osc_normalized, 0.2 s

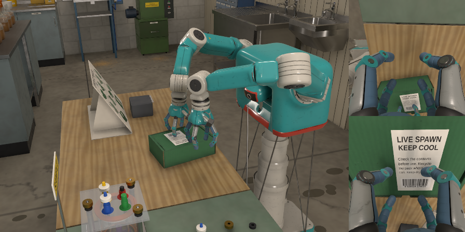R 488 12 101, 2 -11 -99, 80 -60 8, 67, tips 0 -41 123, 41 0 123, 0 39 123, -40 0 123. L 488 272 178, 1 6 -100, 72 69 5, 63, tips 0 38 123, 38 0 123, 0 -38 123, -39 0 124. Base. Camera 875 1257 777, -26 -87 -43, -95 30 -3

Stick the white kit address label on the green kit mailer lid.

[0.073, 0.042, -0.019, 0.173, 0.025, 0.000, -0.05, 0.000, 0.000, 0.000, 0.000, 0.000, 0.000, 0.000, 0.000, 0.000, 0.000, 0.000, 0.000, 0.000, 0.000, 0.000, 0.000, 0.000, 0.000, 0.01, 0.000, 0.000, 0.000, 0.000, 0.000, 0.000, 0.000, 0.000, 0.000, 0.000, 0.000, 0.000, 0.000, 0.000, 0.000]
